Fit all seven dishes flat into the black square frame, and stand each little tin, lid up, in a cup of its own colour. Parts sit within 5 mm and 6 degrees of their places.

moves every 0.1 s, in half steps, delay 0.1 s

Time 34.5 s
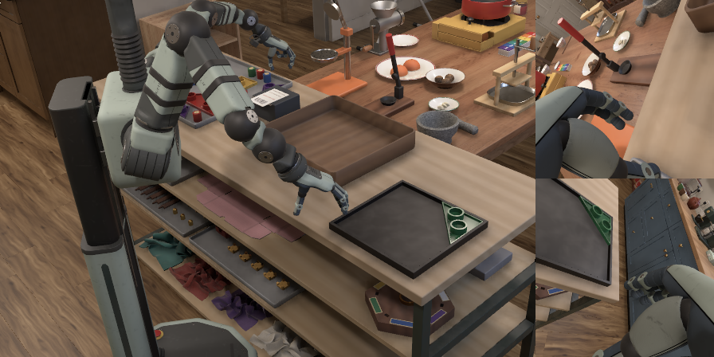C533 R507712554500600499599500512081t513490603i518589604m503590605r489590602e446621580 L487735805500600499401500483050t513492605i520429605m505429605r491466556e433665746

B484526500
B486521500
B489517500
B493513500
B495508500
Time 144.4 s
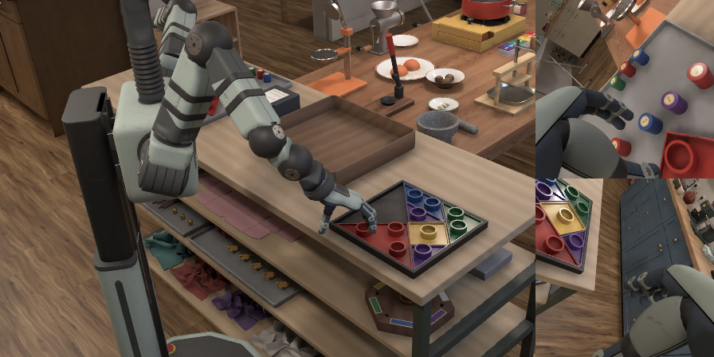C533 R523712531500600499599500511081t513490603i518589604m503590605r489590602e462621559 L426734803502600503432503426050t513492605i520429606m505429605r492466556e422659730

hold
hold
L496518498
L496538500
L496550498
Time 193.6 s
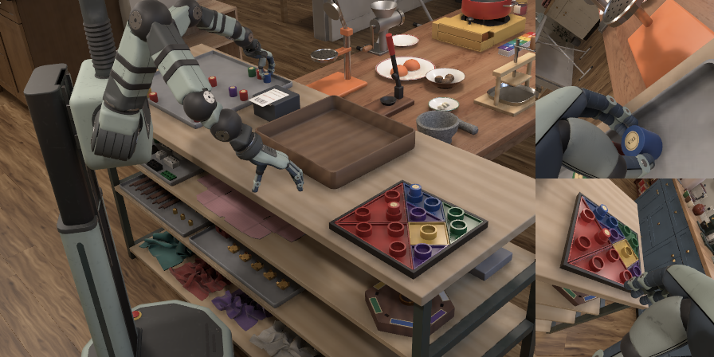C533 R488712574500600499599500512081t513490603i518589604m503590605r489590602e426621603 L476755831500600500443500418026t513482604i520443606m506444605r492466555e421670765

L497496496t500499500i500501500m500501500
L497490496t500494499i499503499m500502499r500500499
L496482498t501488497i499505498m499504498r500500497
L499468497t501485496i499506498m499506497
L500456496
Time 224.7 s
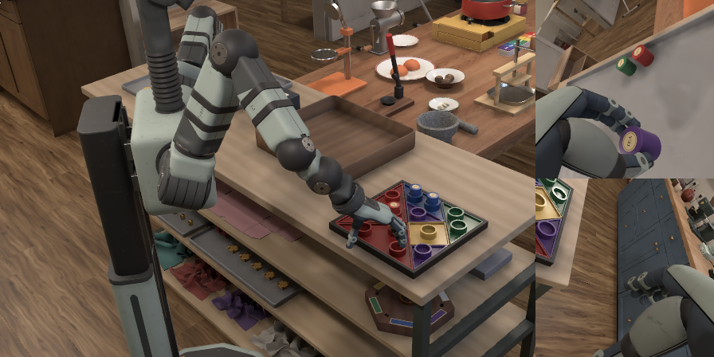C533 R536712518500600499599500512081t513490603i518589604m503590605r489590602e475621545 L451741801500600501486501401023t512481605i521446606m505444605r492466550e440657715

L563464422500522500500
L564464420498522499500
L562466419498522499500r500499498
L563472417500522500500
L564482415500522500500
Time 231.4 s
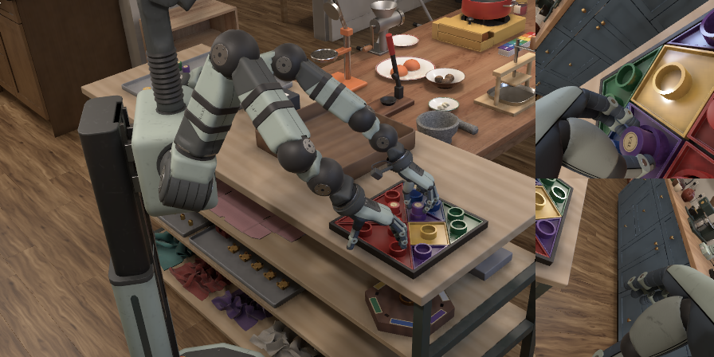C533 R536712517500600499599500512081t513490603i518589604m503590605r489590602e474621546 L574752599498600499406498534027t513483605i521444606m505443605r491464546e497663635

L497470505t500506500i499492500m500493500r500501503
L489464526500494500500t500508500i499489500m500491500r500501504
L480466550500488500500t500509499i499489499m500490500r500501504
L473472578500482500500t500505500m500493500r501501505
L469482596500480500500t500502500r501501504
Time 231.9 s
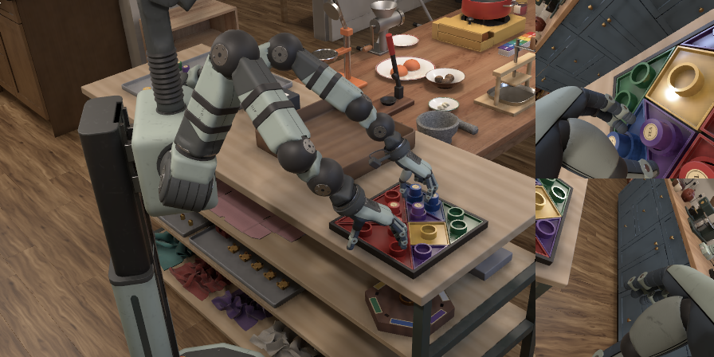C533 R536712517500600499599500512081t513490603i518589604m503590605r489590602e474621546 L570744609498600499403498526048t513492604i520431605m505431605r491465551e494653640

L466488601500478500500i500499500r500501504
L466490601500476500500t500499500
L466488601500478500500
L467488600500478500500
L467488600500478500500
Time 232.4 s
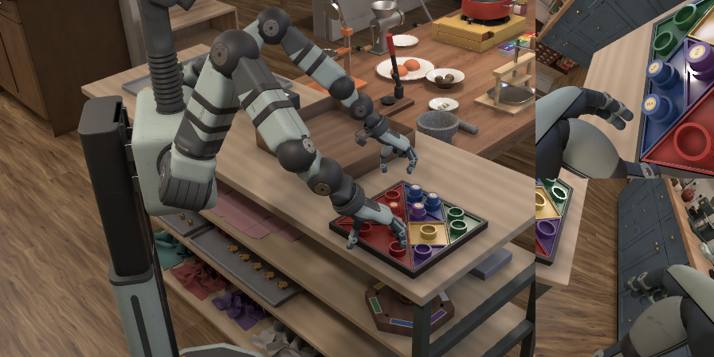C533 R536712517500600499599500512081t513490603i518589604m503590605r489590602e474621546 L563741634499600499400499507049t513492605i520430605m505430605r491466555e488643655

L465488603500476500500
L466492601502476501500
L467494600502478501500
L467496600500478500500
L467498600500476500500
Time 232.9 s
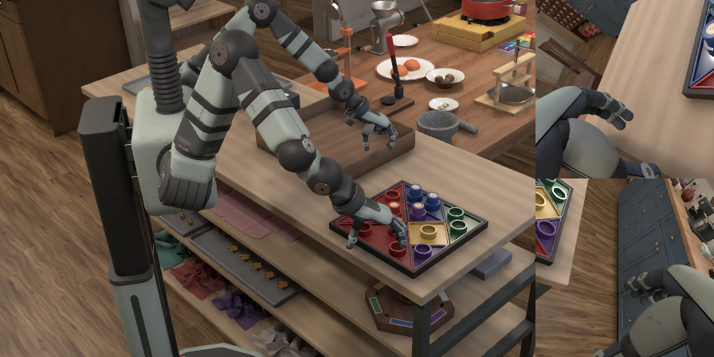C533 R536712517500600499599500512081t513490603i518589604m503590605r489590602e474621546 L553739665499600499401499483049t513492605i520430605m505430605r491466555e481638668

L466500601500476500500
L466500601500478500500
L466500601502478501500e476506548
L467498600502478501500
L469498600500476500500
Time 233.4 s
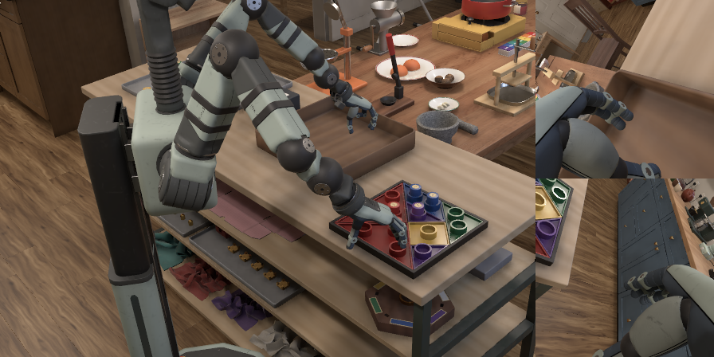C533 R536712517500600499599500512081t513490603i518589604m503590605r489590602e474621546 L546739690499600499407499464049t513492605i520430605m505430605r491466555e473638681

L468498602500476500500
L466498601503476499500
L466498601503476499500
L466500601500476500500
L467500600500478500500
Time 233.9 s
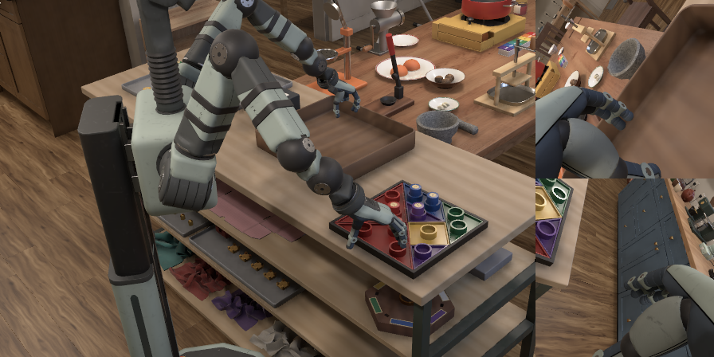C533 R536712518500600499599500512081t513490603i518589604m503590605r489590602e474621546 L536739721500600499418499442049t513492605i520430605m505430605r491466555e467641691

L467498600502478501500
L465498599502476501500
L465498599500476500500
L466498601501476498500
L467498600503476499500
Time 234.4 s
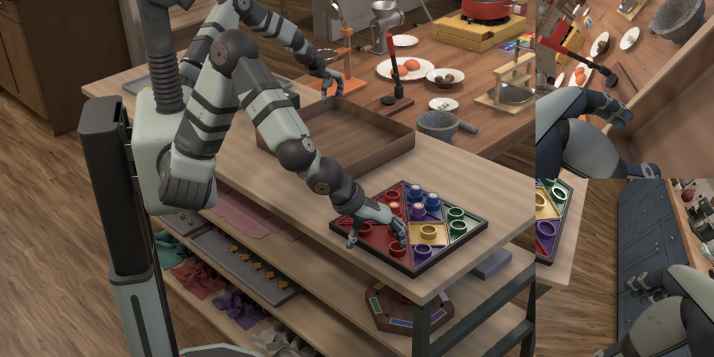C533 R536712518500600499599500512081t513490603i518589604m503590605r489590602e474621546 L528739749500600499433500426049t513492605i520430605m505430605r491466555e463647699

L466500601502476501500
L466502597500478500500
L468506593500478500500
L473520578503482499500
L478534558503486499500
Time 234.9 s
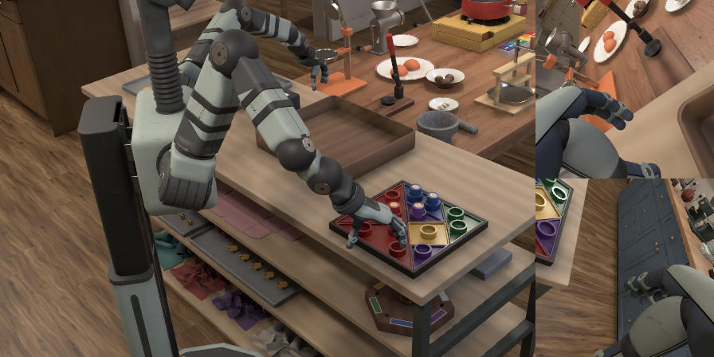C533 R536712518500600499599500512081t513490603i518589604m503590605r489590602e474621546 L520740773500600500448500414049t513492605i520430605m505430605r491466555e464659707

L483534539500490500500
L488526525500494500500
L495514511503496499500
hold
hold
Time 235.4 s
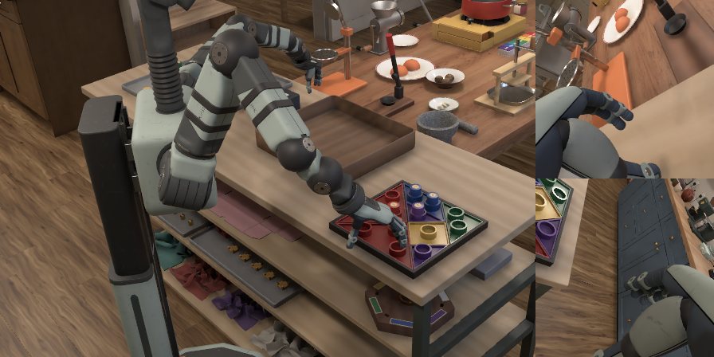C533 R536712518500600499599500512081t513490603i518589604m503590605r489590602e474621546 L518748782500600500454500411049t513492605i520430605m505430605r491466555e465668709

L497496496
hold
B497505500
B491513500
B485522500
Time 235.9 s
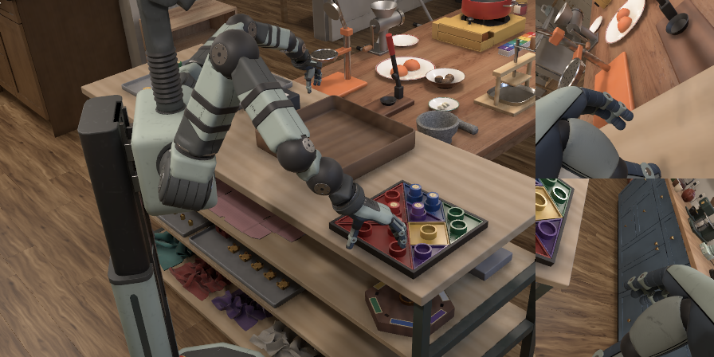C533 R535713519500600499599500512081t513490603i518589604m503590605r489590602e472621548 L516748783500600501454501411049t513492605i520430605m505430605r491466555e463667711

L491500505498500499500 B480530500
B475539500
B470545499
B467549499
B465553500
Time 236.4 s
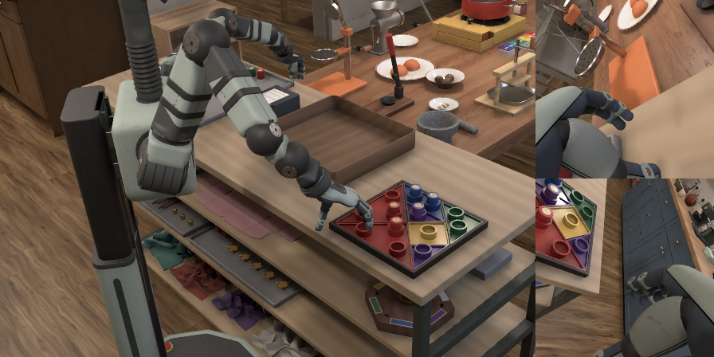C533 R517712539500600499599500512081t513490603i518589604m503590605r489590602e455621567 L499748803500600500454500411049t513492605i520430605m505430605r491466555e447668731

B464555500
B463555500
B464555500
B465552500
B468548500
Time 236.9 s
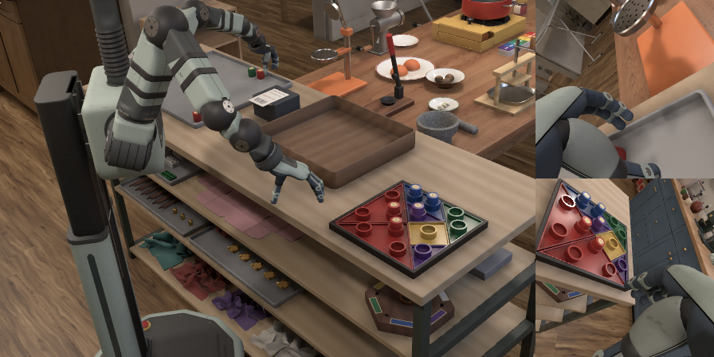C533 R494712567500600499599500512081t513490603i518589604m503590605r489590602e432621594 L476748830500600500454500411049t513492605i520430605m505430605r491466555e424668758

B472542500
B477536499
B481528499
B487519500
B493510500
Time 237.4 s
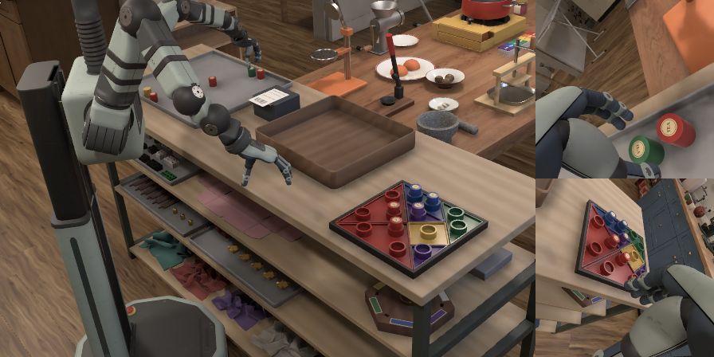C533 R480712583500600499599500512081t513490603i518589604m503590605r489590602e419621610 L462748847500600500454500411049t513492605i520430605m505430605r491466555e410667774

hold
hold
hold
hold
hold
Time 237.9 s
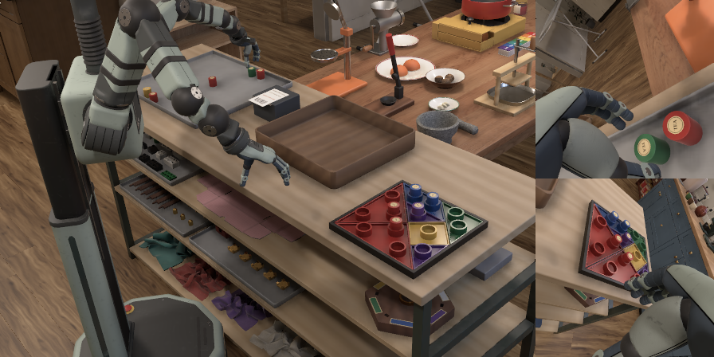C533 R480712583500600499599500512081t513490603i518589604m503590605r489590602e418621611 L462748846500600500454500411049t513492605i520430605m505430605r491466555e410668774

hold
hold
hold
hold
hold
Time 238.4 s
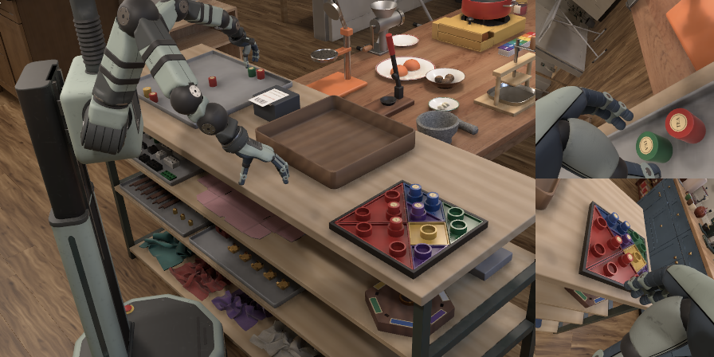C533 R480712583500600499599500512081t513490603i518589604m503590605r489590602e418621611 L462748846500600500454500411049t513492605i520430605m505430605r491466555e409668774

L496504500t500497500i500504500m500503500
L494512504t500495500i500505500m500505500
L496518503i500505500m500505500
L498520499502498501500t500495500i500505500m500505500
L497518496t500496500i500505500m500505500
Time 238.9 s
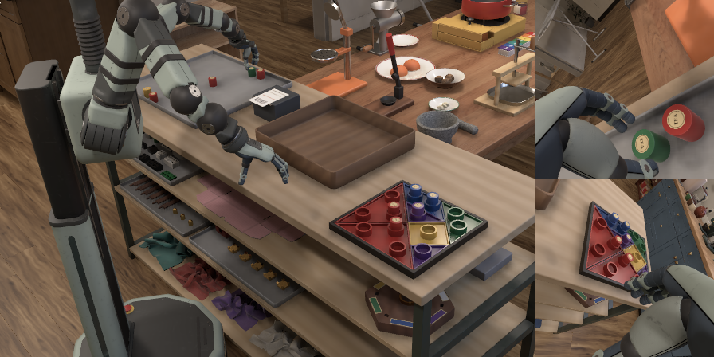C533 R480712583500600499599500512081t513490603i518589604m503590605r489590602e418621611 L462752847500600500454500411039t513487605i520436605m505435605r491466555e410671775

L499514497t500496500i500505500m500505500
L498510499t500496500i500505500m500505500
L496506498t500496500i500505500m500505500
L497502496t500496500i500505500m500505500
Lt500495500i500505500m500505500
